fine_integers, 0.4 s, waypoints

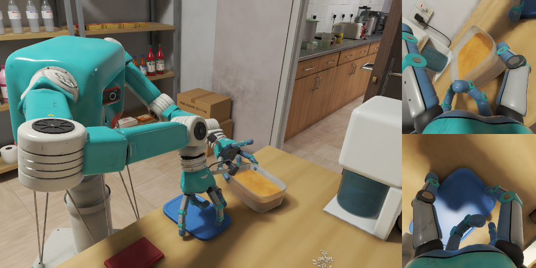R 436 -412 19, 21 -21 -95, -71 -71 0, 126, tips 0 -73 123, 43 0 123, 0 71 123, 17 0 79. L 561 -235 39, 51 -83 -23, -86 -52 -2, 91, tips 0 66 123, 99 0 106, 0 -38 124, 17 0 79. Camera 395 -970 504, 4 90 -43, 100 -2 4
43600,-41175,1913,27665,-11471,4196,12610,0,-7319,12278,4309,0,12299,0,7076,12327,1721,0,7902,56135,-23470,3912,18058,-10366,14486,9052,0,6640,12269,9863,0,10622,0,-3752,12368,1728,0,7936

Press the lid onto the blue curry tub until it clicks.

43600,-41181,1909,27665,-11472,4194,12610,0,-7285,12250,4261,0,12344,0,7157,12341,1712,0,7971,56142,-23488,3903,18055,-10365,14480,7490,0,6705,12426,9885,0,10597,0,-2593,12261,1731,0,7915
